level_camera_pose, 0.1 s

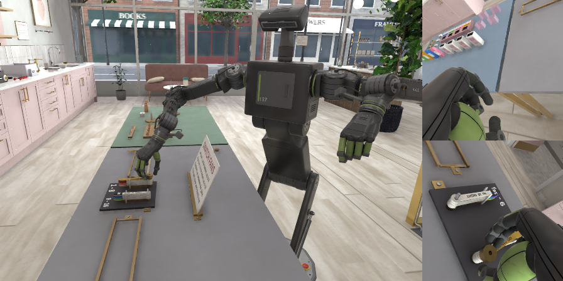R -236 498 1043, -1 100 1, -73 0 -68, 32, tips 15 23 124, 24 70 125, 6 70 125, -10 40 66, -21 39 59. L 371 294 708, 0 100 -1, 74 1 68, 8, tips 17 -30 107, 18 -64 108, 7 -43 74, -10 -40 66, -22 -39 60. Base. Camera 561, 1 32 95, 100 -2 0
R441625511499600501427500432032t500500500i500500500m500500500r500500500l500500500 L593573427500600499574501568008t500500500i500500500m500500500r500500500l500500500 B500500500

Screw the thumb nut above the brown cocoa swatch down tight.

R441624511500600500457500410032r500500499l500500501 L593574427500600499574501568008l501500500
